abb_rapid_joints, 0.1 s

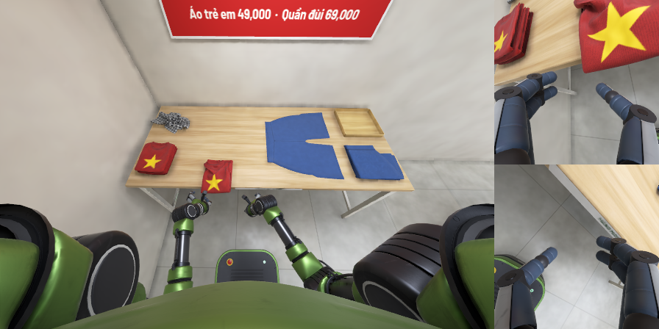R joints -28 -12 95 22 -69 57, 433 -35 825, 59 0 -81, 59 -67 44, 55, tips 0 -36 145, 12 35 146, -12 35 146. L joints 10 -24 108 26 -61 41, 442 265 874, 69 30 -65, -11 -85 -52, 55, tips 0 36 145, 12 -36 146, -12 -35 146. Torso joints 746. Base. Head 0 57. Camera 101 0 1738, 54 0 -84, 0 -100 0
T_ROB_R: MoveAbsJ [-27.8,-11.7,95.3,21.9,-68.8,56.6], vmax, fine, tool0;
T_ROB_R: g_MoveTo 54.5;
T_ROB_R: Set_thumb [0.0,-36.3,145.4];
T_ROB_R: Set_index [11.5,35.5,146.5];
T_ROB_R: Set_middle [-11.5,35.2,146.3];
T_ROB_L: MoveAbsJ [9.6,-24.2,108.2,26.1,-61.0,40.5], vmax, fine, tool0;
T_ROB_L: g_MoveTo 54.6;
T_ROB_L: Set_thumb [0.0,36.4,145.2];
T_ROB_L: Set_index [11.5,-35.5,146.4];
T_ROB_L: Set_middle [-11.5,-35.1,146.5];
Set_torso [745.5];
Set_base [0.0,0.0,0.0];
Set_head [0.0,57.3];

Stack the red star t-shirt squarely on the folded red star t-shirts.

T_ROB_R: MoveAbsJ [-32.2,-11.4,93.0,15.3,-64.0,51.9], vmax, fine, tool0;
T_ROB_R: g_MoveTo 54.7;
T_ROB_R: Set_thumb [0.0,-36.5,145.4];
T_ROB_R: Set_index [11.5,35.6,146.4];
T_ROB_R: Set_middle [-11.5,35.4,146.3];
T_ROB_L: MoveAbsJ [9.9,-24.7,105.2,24.3,-55.8,29.4], vmax, fine, tool0;
T_ROB_L: g_MoveTo 54.7;
T_ROB_L: Set_thumb [0.0,36.2,145.4];
T_ROB_L: Set_index [11.5,-35.9,146.4];
T_ROB_L: Set_middle [-11.5,-35.9,146.7];
Set_base [0.2,0.1,0.0];
